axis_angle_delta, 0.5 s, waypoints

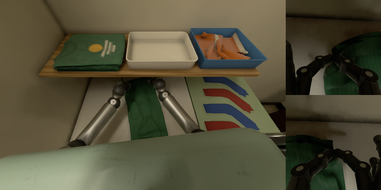R 653 -153 853, 73 0 -68, 2 -100 2, 0, tips 0 -9 145, 23 78 145, 0 8 148, -23 77 145. L 636 80 852, 73 -8 -68, -13 -99 -2, 0, tips 0 11 144, 23 -84 143, 0 -6 146, -23 -86 142. Base. Head -6 59. Camera 122 -8 1510, 51 -6 -86, -11 -99 0

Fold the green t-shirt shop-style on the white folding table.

right position: -2.2 -0.7 2.0; rotation: 0.20 -0.98 0.06 6.5; thumb: 0.0 3.2 -2.2; index: 0.0 0.0 0.0; middle: 0.0 -4.7 -4.0; ring: 0.0 0.0 0.0
left position: -2.3 -0.2 1.9; rotation: -0.36 -0.91 0.18 6.6; thumb: 0.0 -3.1 -1.9; index: 0.0 -0.5 -0.4; middle: 0.0 4.4 -3.7; ring: 0.0 -0.1 0.0
base: 0.0 0.0 0.0
